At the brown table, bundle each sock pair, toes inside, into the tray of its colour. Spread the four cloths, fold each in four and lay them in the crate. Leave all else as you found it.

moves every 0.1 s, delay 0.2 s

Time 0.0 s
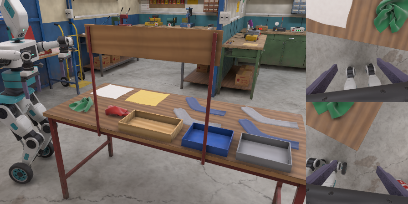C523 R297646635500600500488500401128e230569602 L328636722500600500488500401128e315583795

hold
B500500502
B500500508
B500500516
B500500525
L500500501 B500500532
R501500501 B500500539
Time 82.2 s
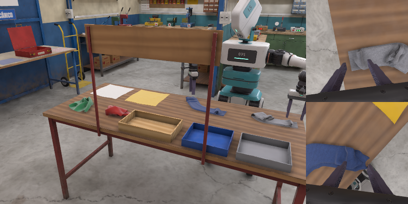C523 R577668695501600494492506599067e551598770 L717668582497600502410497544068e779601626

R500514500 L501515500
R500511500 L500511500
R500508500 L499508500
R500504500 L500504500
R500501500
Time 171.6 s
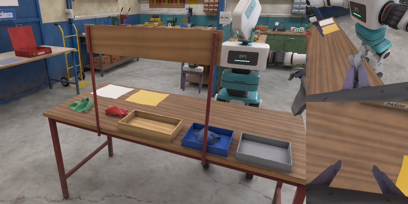C523 R566644641500600500410500544102e539590709 L714606600449563559576500566008e783584624

L481517499499501499500
L482516499498501499500e494498494
L483516499498501499500e494495495
L483516499498500499500e494499494
L483516498499500499500e493501493
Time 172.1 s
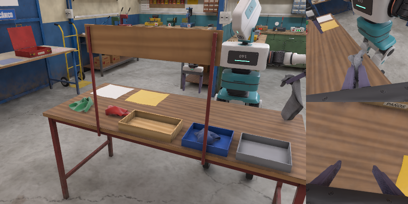C523 R566644641500600500410500544102e539590709 L703616599452565559577500564008e779584620

L484516498499501499500
L483515499498501499500
L483515500498501499500
L483516499498500499500
L483516499498500499500
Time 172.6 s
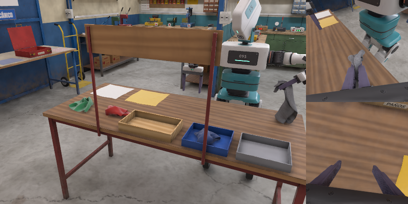C523 R566644641500600500410500544102e539590709 L693624599454568558578500562008e775584616

L485514499499501499500
L487512500499501499500
L490509500
L493506500
L497503500499500500500
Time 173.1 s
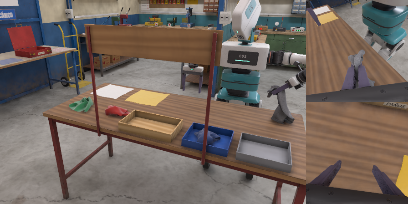C523 R566644641500600500410500544102e539590709 L685633599456570557579500561008e769584612

hold
hold
hold
hold
hold
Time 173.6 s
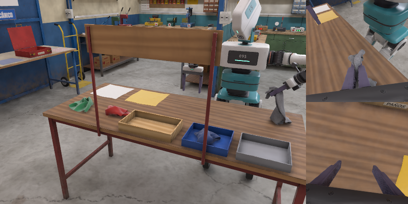C523 R566644641500600500410500544102e539590709 L683634599456571556579500561008e769585611

hold
hold
hold
L497502500
L494504500500500499500e496496498
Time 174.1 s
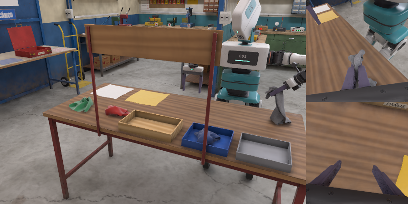C523 R566644641500600500410500544102e539590709 L683634599456571556579500561008e769585611

L491506501499500499500
L488508502499500499500
L485510503499500499500
L483511503498500498500
L482511503
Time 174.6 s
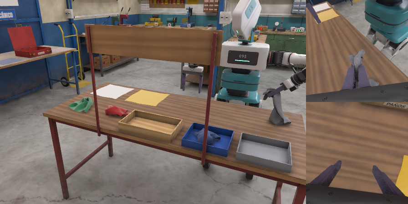C523 R566644641500600500410500544102e539590709 L679637599457572555579500562008e766584609

L483512503498500499500
L484512504498500499500
L483511505498500499500e488498494
L483512505498500498500e487497494
L484512505e489499495
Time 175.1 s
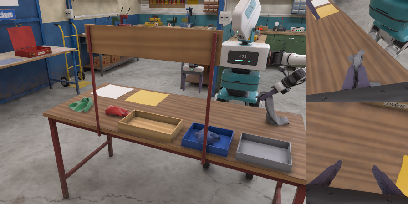C523 R566644641500600500410500544102e539590709 L670643601459574553579500562008e760585606

L485512505498499499500
L485512506498499499500
L484513506498499498500
L484513506498499498500
L485513506498499499500
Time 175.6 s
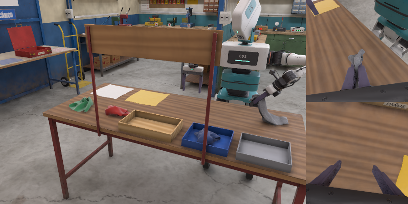C523 R566644641500600500410500544102e539590709 L661650605461577550578500562008e754584603

L485513506498499499500
L485512507498499499500e487498496
L485513507498499499500
L485512506498499499500
L485513506498499498500
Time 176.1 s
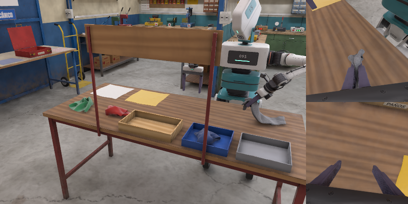C523 R566644641500600500410500544102e539590709 L652657608462580546577499564008e746585600

L484513506498499498500
L484512507498498499500
L485512507498498499500
L485512507498498499500e484497498
L485512508498499499500
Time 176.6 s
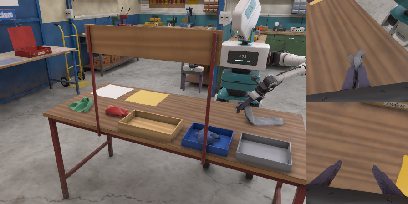C523 R565644641500600500410500544102e539590709 L643664612464583542575500566008e738586598

L485511509499499499500
L486512508499498498500
L486512508498498498500
L487511508
L489509508499499499500
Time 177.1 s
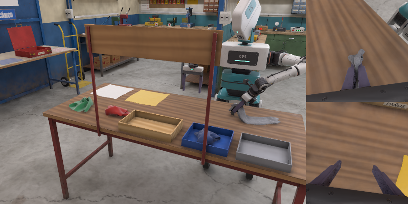C523 R566644641500600500410500544102e539590709 L635671617465585539573499568008e728586597

L492506505
L495504503499499500500
L497503502
hold
hold
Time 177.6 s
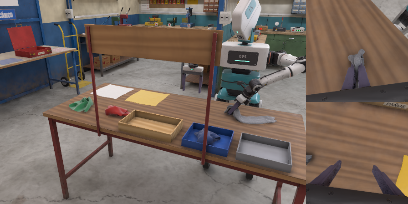C523 R566644641500600500410500544102e539590709 L630676620465586536572500570008e722587597

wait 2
L500500501501500501500
L499500502502501502500
L497500503504501503500
L496500503505501504500e503510499
L496500504505501505500
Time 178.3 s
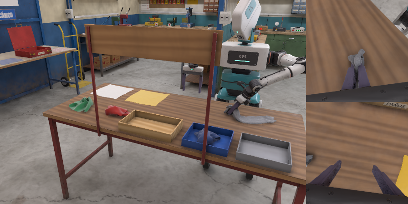C523 R566644641500600500410500544102e539590709 L629676621464585537572500569008e722588597

L496501505506501506500
L496501505507501507500
L495500505507501507500
L496500504506501506500
L497500503505501505500
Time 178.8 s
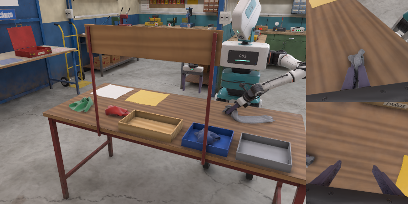C523 R566644641500600500410500544102e539590709 L627676623457577547573499568008e726596597

L498500503504501504500
L498500502
L498500501501500501500
L499500501
hold
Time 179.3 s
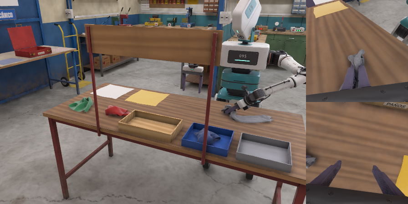C523 R566644641500600500410500544102e539590709 L626676625452569554574500567008e728603597

hold
L500500500500500500508
hold
hold
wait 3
L500500500500500500510
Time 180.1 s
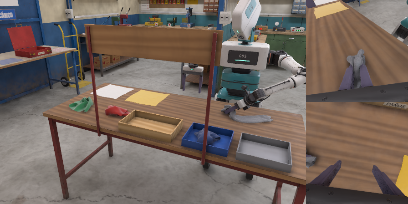C523 R566644641500600500410500544102e539590709 L625676625451568554574500567016e728604597

hold
L500500500500500500514
hold
L500500500500500500518
hold
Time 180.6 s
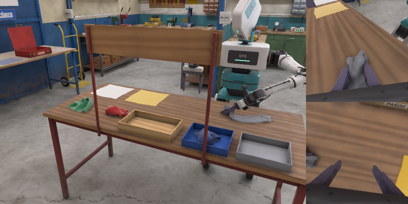C523 R566644641500600500410500544102e539590709 L625676625451568554574500567040e728604597

hold
hold
L500500500500500500522
hold
hold
